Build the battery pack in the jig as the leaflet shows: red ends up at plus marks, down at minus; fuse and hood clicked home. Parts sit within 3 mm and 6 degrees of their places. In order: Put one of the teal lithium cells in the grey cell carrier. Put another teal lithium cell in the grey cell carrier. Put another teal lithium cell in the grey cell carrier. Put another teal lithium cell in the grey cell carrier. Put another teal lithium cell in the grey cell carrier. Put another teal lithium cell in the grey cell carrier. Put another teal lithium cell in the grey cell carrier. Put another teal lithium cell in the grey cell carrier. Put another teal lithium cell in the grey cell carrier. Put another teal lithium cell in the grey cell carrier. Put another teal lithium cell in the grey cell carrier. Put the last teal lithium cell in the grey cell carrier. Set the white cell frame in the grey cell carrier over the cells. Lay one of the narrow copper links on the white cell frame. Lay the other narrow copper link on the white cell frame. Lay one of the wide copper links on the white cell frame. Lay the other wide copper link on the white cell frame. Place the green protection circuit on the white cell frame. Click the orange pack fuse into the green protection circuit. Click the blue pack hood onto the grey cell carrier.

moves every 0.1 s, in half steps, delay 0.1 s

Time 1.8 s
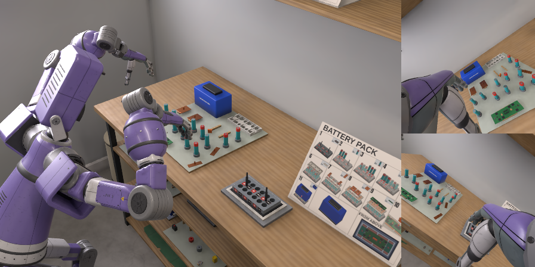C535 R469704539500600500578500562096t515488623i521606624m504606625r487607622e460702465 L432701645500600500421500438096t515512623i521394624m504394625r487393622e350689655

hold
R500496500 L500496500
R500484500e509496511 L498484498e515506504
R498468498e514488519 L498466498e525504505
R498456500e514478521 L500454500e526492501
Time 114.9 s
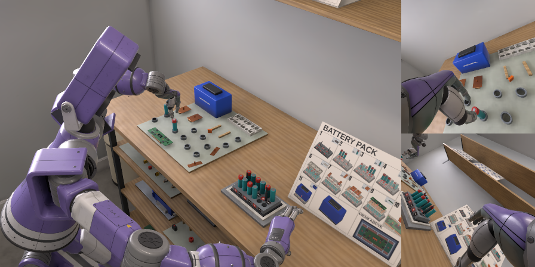C535 R556736468552567552515432572096t515488623i521606624m504606625r487607622e462695415 L463747650500600500460500408016t515475625i516432626m506457574r490460566e379700641

L498518504
hold
L500500498
hold
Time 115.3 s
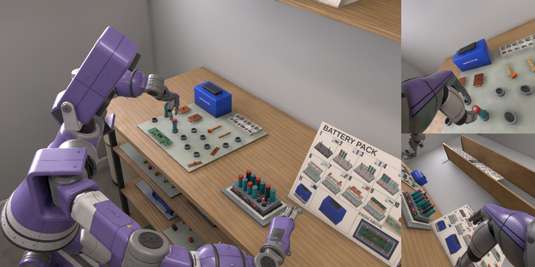C535 R556736468552567552515432572096t515488623i521606624m504606625r487607622e462695415 L463750651500600500460500408016t515475625i516432626m506457574r490460566e377700640

L502504498t500495500i500505500
L502518498t500493500i500507500
L504532498500498500500t500493499i500507499
L504530498t500494499i500507499
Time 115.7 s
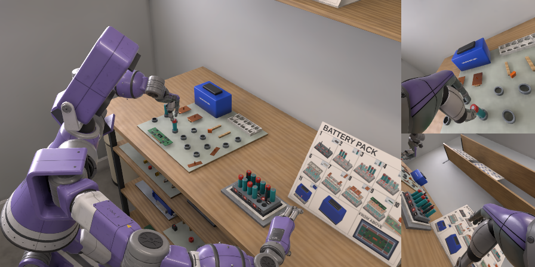C535 R556736468552567552515432572096t515488623i521606624m504606625r487607622e462695415 L463752650500600500460500408008t515470625i516437626m506457574r490460566e378700640

L502518498t500497500i500506500
L500510500t500497499i500504499
Lt501492497i501507497m500500497r500500497
hold
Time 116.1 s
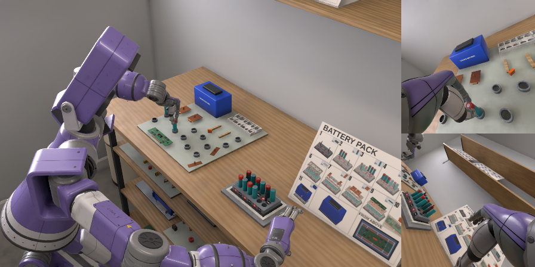C535 R556736468552567552515432572096t515488623i521606624m504606625r487607622e462695415 L464756650500600500460500408006t515469624i515440626m506457573r490459565e379699641

Lt501490498i501508498m500500497r500500497
Lm500500497r500500497
hold
Li502509497m500500497r500500497
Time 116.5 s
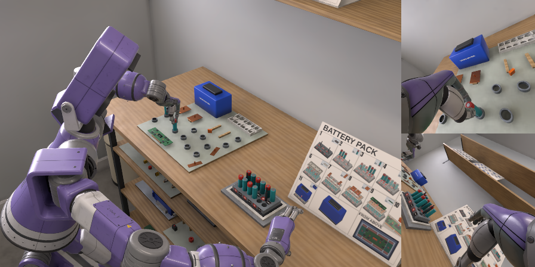C535 R556736468552567552515432572096t515488623i521606624m504606625r487607622e462695415 L464756650500600500460500408005t515468625i515440626m506456570r490459561e379699641

L500500500
L500496500i501509497m500500497r500499498
L500492500e498508498
hold
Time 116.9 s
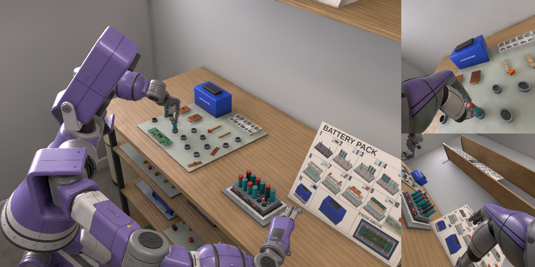C535 R556736468552567552515432572096t515488623i521606624m504606625r487607622e462695415 L464755650500600500461500408005t515468625i516440626m506456566r490459558e379699641

Lm500499498r500499499
L500498500
hold
L500496500
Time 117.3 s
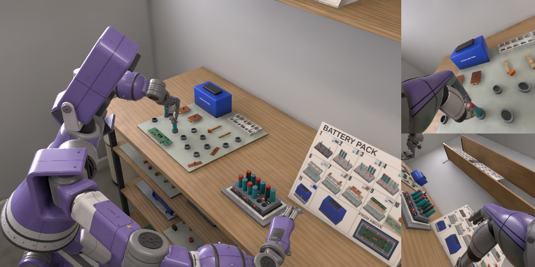C535 R556736468552567552515432572096t515488623i521606624m504606625r487607622e462695415 L464754650500600500461500408006t515468625i515440626m506455564r490458557e379700640

L502482498
L505464491
L519452470
L534452446
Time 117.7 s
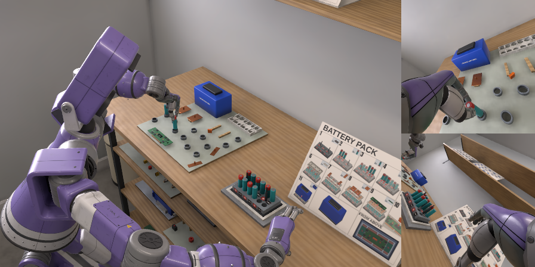C535 R556736468552567552515432572096t515488623i521606624m504606625r487607622e462695415 L465748648501600500460500408006t515468625i515440626m506455564r490458557e380699641

L550456426
L557462415500500502500
L560466411
L560470407
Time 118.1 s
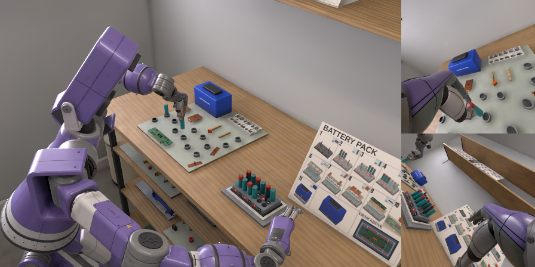C535 R556736468552567552516432572096t515488623i521606624m504606625r487607622e462695415 L476740631500600501460501408006t515468625i515440626m506455564r490458557e399690644

L560474407e617440485
L560478407e614436475
L560478409e611440465
L560478409e609450453
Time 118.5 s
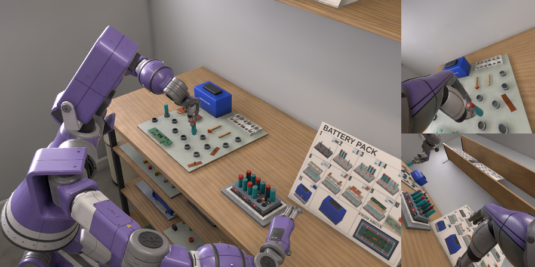C535 R556737468552568552516432572096t515488623i521606624m504606625r487607622e462695415 L488735612500600501461501408006t515468625i515440626m506455564r490458557e423678639

L562476406e606454444
L560480409
L560478409
L560480407
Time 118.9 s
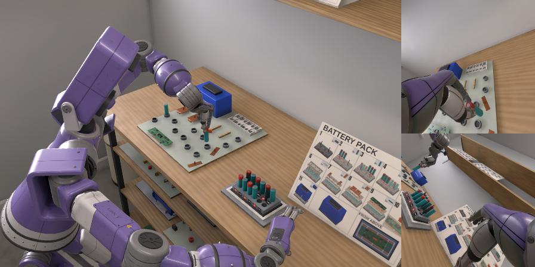C535 R556736468552567552516432572096t515488623i521606624m504606625r487607622e462695415 L501731592500600501461500408006t515468625i515440626m506455564r490458557e445670627

L558478409e576478423
L560478407e571476416
L562478406
L560480407
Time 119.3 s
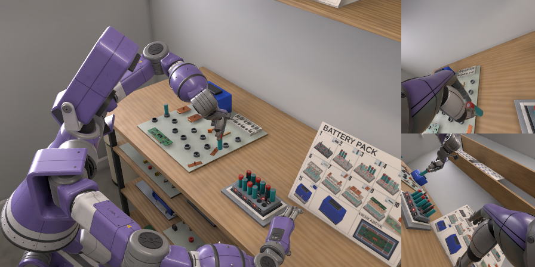C535 R556736468552567552516432572096t515488623i521606624m504606625r487607622e462695415 L512727576499600500461500408006t515468625i515440626m506455564r490458557e457666614

L560480407
L560484407
L560490409e541502399
L560498407e536504389
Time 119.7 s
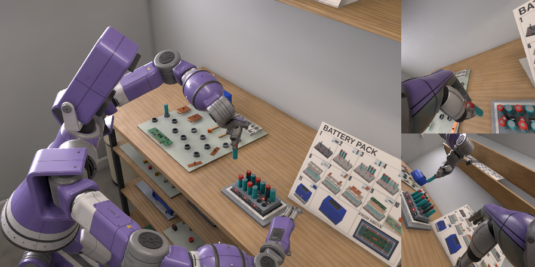C535 R556736468552568552516432572096t515488623i521606624m504606625r487607622e462695415 L527723554499600500461500408006t515468625i515440626m506455564r490458557e471666589

L560510409502502498500
L558524411
L552546422
L545566435e514570408
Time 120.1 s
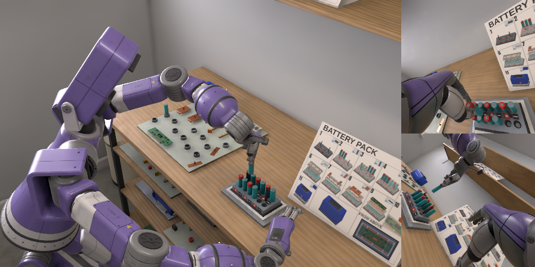C535 R556736468552567552516432572096t515488623i521606624m504606625r487607622e462695415 L537726537499600501460501408006t515468625i515440626m506455564r490458557e475669571

L532578458e509580439
L518580478e505578469
L508564495500500498500e503560492
L502542500e502540500
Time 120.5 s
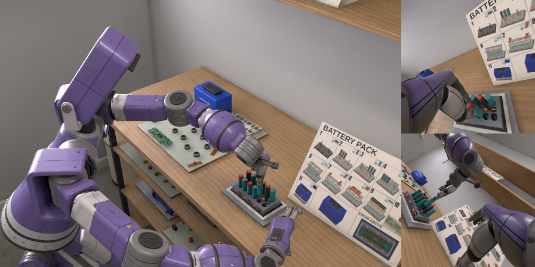C535 R556737468552567552516432572096t515488623i521606624m504606625r487607622e462695415 L543743529499600501460500408006t515468625i515440626m506455564r490458557e477687556

L500520502e500522504
hold
hold
hold
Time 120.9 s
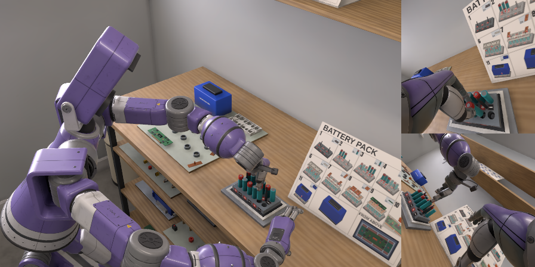C535 R556736468552567552515432572096t515488623i521606624m504606625r487607622e462695415 L543746529500600501460501408006t515468625i515440626m506455564r490458557e477690557

L500504500498500500500
L502508500496500500500
L502514500
L500516500
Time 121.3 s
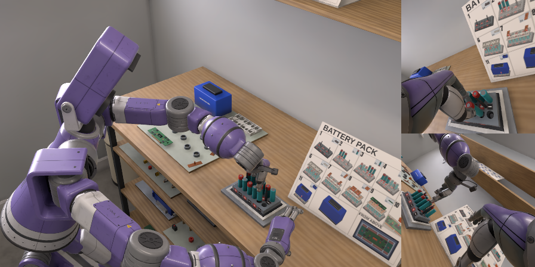C535 R556736468552567552515432572096t515488623i521606624m504606625r487607622e462695415 L543747529499600499460499408006t515468625i515440626m506455564r490458557e477691557

L500516498
L500516500
L500518500
L500518500
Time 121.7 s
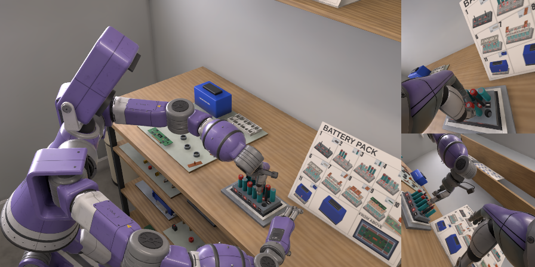C535 R556736468552567552515432572096t515488623i521606624m504606625r487607622e462695415 L543751529499600499460499408006t515468625i515440626m506455564r490458557e477693557

hold
hold
hold
L500502500t500495499i501504499
Lt500499500i500501500
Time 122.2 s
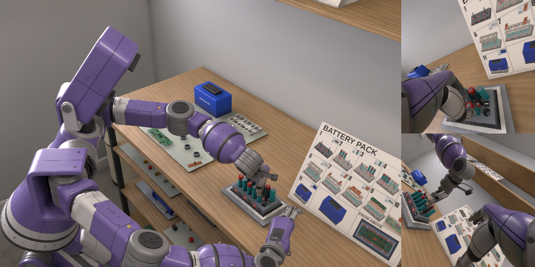C535 R556736468552567552515432572096t515488623i521606624m504606625r487607622e462695415 L543752529499600499460499408006t515468625i515440626m506455564r490458557e477694556

L500502500t500501500i500499500
Lt500502500i499499500
Lt500502500i499498500
Lt500503500i499497500
L500488500t501505499i500494499m500500502r500501503
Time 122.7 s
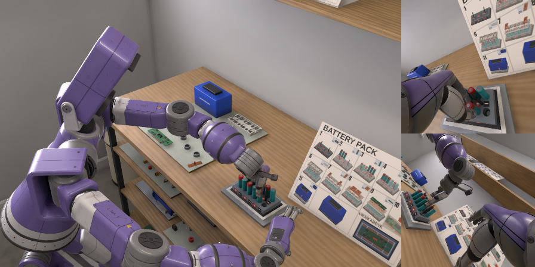C535 R556736468552567552515432572096t515488623i521606624m504606625r487607622e462695415 L543752529499600499460499408009t515471625i515438626m506455564r490458557e477694556

L496474504t500503499m500503504r500501505
L486462522i500497500m500502505r500501506
L475458545500502500500m500500503r500501505
L460466571500508500500m500500502
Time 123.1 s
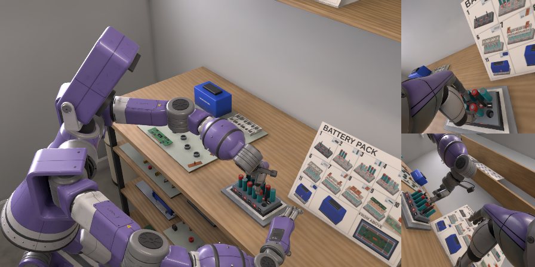C535 R556736468552567552515432572096t515488623i521606624m504606625r487607622e462695415 L541747532500600499460499408015t515474624i515432625m506458569r490459563e478690565

L450476588500514500500m500500502
L443486597500518502500m500500502r500500501
L443490597500520502500m500500502
L443494599500522502500m500500502e452486626
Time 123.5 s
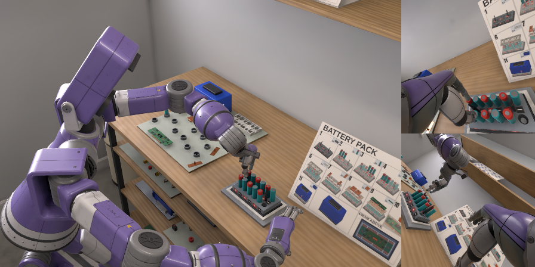C535 R556736468552567552515432572096t515488623i521606624m504606625r487607622e462695415 L531742550500600500450500413015t515474624i515432626m506457571r490460566e473687592

L443496599500522502500m500500502e441488621
L443498597500520502500e432490612
L443498599500520502500m500499502e422494607
L443498599500522502500e411496603
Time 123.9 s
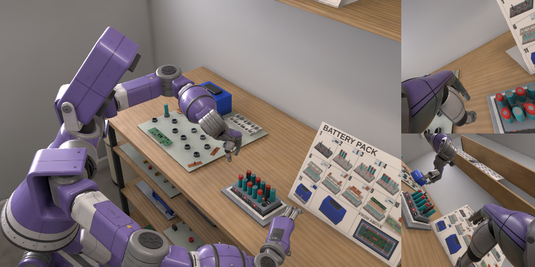C535 R556737468552567552515432572096t515488623i521606624m504606625r487607622e462695415 L520741567500600500439500421015t515475624i515432626m506458573r490460566e464686611

L443502597500522502500e404504593
L443500599500520500500e393502587
L443498597500520500500e384504576
L441500597500520502500e377506566
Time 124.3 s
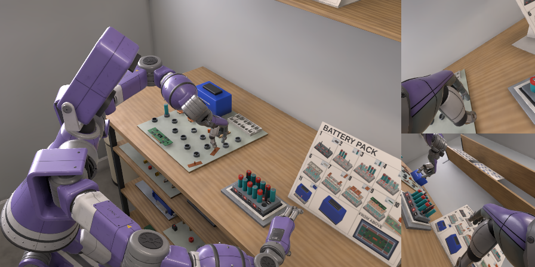C535 R556736468552567552515432572096t515488623i521606624m504606625r487607622e462695415 L507741590500600500426500432015t515475624i515432626m506457574r490460566e437686634

L443500597500520502500
L445502597500522500500
L445498597500522500500
L441498599500520500500
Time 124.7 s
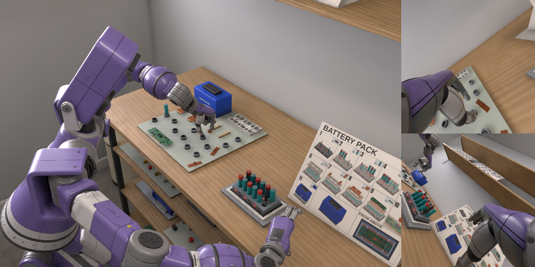C535 R556736468552567552515432572096t515488623i521606624m504606625r487607622e462695415 L496741608500600500418500443015t515475624i515432626m506457574r490460566e417688642

L441498599500520500500
L445500597500520500500
L443500599500522500500e396514490
L443500597500522500500e407518482
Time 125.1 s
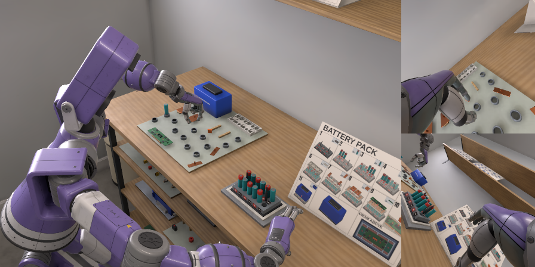C535 R556736468552567552515432572096t515488623i521606624m504606625r487607622e462695415 L484741628500600500410500456015t515475624i515432626m506457574r490460566e391690644

L443498599500522500500e421516481
L445500597500522500500e439512481
L443502597500522500500
L441504599500522500500
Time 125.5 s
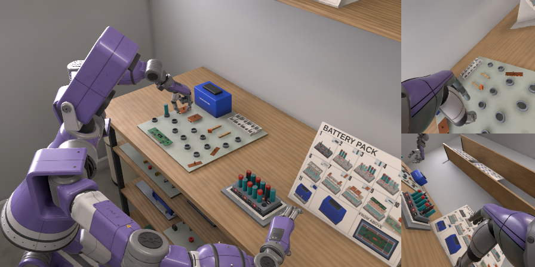C535 R556736468552567552515432572096t515488623i521606624m504606625r487607622e462695415 L472740648500600500405500470015t515474624i515432626m506457574r490460566e374693640

L443504599502520500500
L443510599502518500500e489512495
L446514593502516500500e500514500
L451522582500510500500e504510502
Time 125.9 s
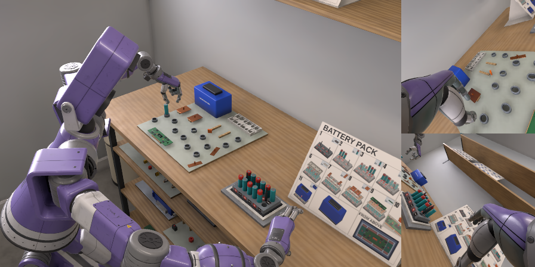C535 R556736468552567552515432572096t515488623i521606624m504606625r487607622e462695415 L460742669500600500401500484015t515475624i515432626m506457574r490460566e368694637

L461530567e508506501
L476534541502502502500e508506503
L492530517e504508500
L498520502
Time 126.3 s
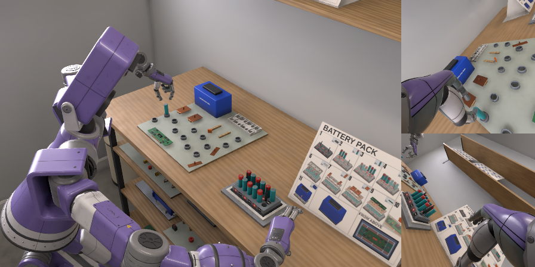C535 R556736468552567552515432572096t515488623i521606624m504606625r487607622e462695415 L452748683500600500401500489015t515474624i515432626m506457574r490460566e370697638

hold
hold
hold
L502518498t500498501i500504500
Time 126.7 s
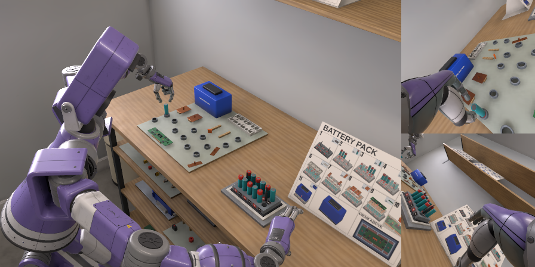C535 R556736468552567552515432572096t515488623i521606624m504606625r487607622e462695415 L452750683500600500401500489015t515474624i515432626m506457574r490460566e370697638

L504534498t500496501i500506500
L504532498t500495500i500506500
L502518500t500494500i500507500
Lt500494500i501506500
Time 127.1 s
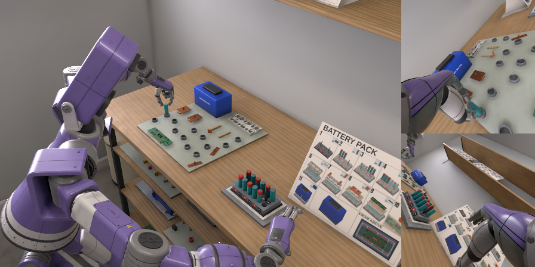C535 R556736468552567552515432572096t515488623i521606624m504606625r487607622e462695415 L452755683500600500401500489009t515471625i515437626m506457574r490460566e370697638

Lt500499499i500503499
Lt501495498i501506498m500500499r500500499
Lt501492497i501508497m500500497r500500497
hold
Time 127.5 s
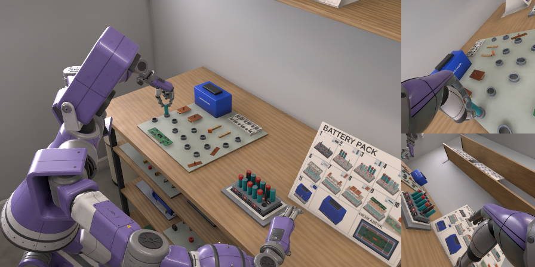C535 R556736468552567552515432572096t515488623i521606624m504606625r487607622e462695415 L452756683500600500401500489006t515470624i516440626m506457574r490460565e370698638

Li501508498m500500497r500500497
Lm500500497r500500497
Lm500500497
L500496500m500500497r500500497
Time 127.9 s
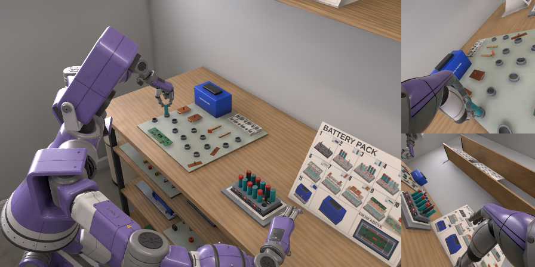C535 R556736468552567552515432572096t515488623i521606624m504606625r487607622e462695415 L452756683500600500401500489006t515469624i516440626m507456570r490459561e370698638

L500492500
L500492500m500500497r500499498
hold
hold
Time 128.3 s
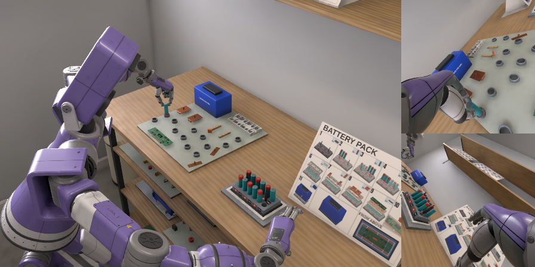C535 R556736468552567552515432572096t515488623i521606624m504606625r487607622e462695415 L452755683500600500401500489006t515469624i516440626m507456567r490459558e370697638

Lm500499499r499499499
L500496498
L502482498
L505464491
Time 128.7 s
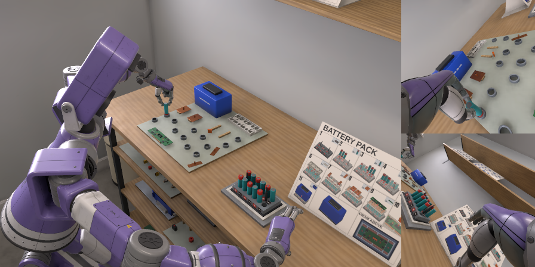C535 R556736468552567552515432572096t515488623i521606624m504606625r487607622e462695415 L452753683500600500401500489006t515469624i516440626m507455565r489458557e370697638

L518454468
L534452442
L547458420e498492500
L554466407e506494503
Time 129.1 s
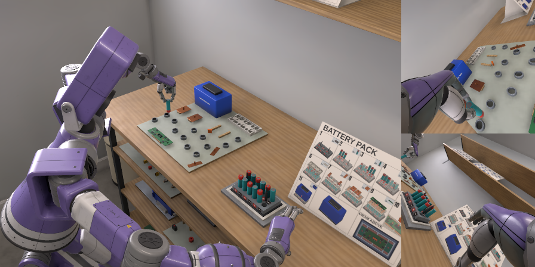C535 R556736468552567552515432572096t515488623i521606624m504606625r487607622e462695415 L459744672500600501401500489006t515469624i516440626m507455565r489458557e369695638

L558472405498502498500e515494506
L557476403e523492509
L557478403500502500500
L557480403500502500500
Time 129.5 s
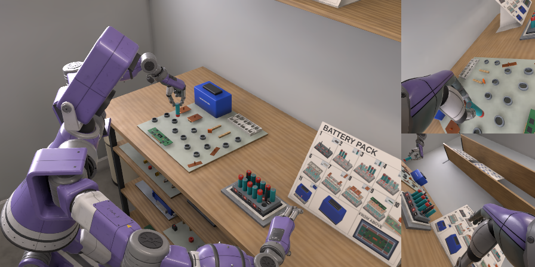C535 R556736468552567552515432572096t515488623i521606624m504606625r487607622e462695415 L469739655500600500401500490006t515469624i516440626m507455565r489458557e371694639

L559482401498504500500
L557484403
L557484401
L557482401500502498500
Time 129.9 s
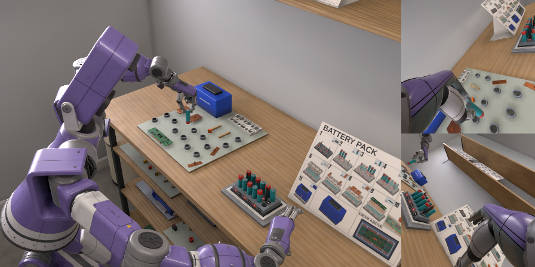C535 R556736468552567552515432572096t515488623i521606624m504606625r487607622e462695415 L483735632500600500400500492006t515469624i516440626m507455565r489458557e385690643

L557482403
L559482401500504500500
L559484401
L557484401
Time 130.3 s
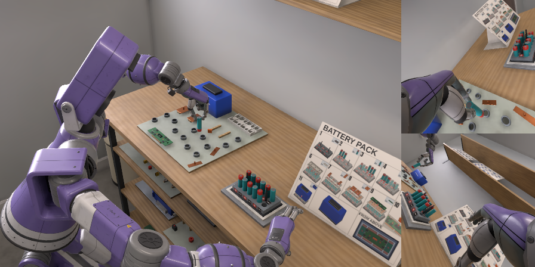C535 R556736468552567552516432572096t515488623i521606624m504606625r487607622e462695415 L493732614500600500400500493006t515469624i516440626m507455565r489458557e398689644

L557484401500502498500e601480489
L559482401
L559480403500502498500
L557484401500502500500
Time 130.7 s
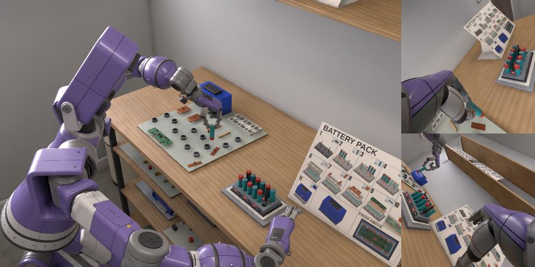C535 R556736468552567552515432572096t515488623i521606624m504606625r487607622e462695415 L505728594501600500400501494006t515469624i516440626m507455565r489458557e419685641

L557484403500502500500
L559482401e598478445
L557482403500504500500e592476437
L557482401e587476430
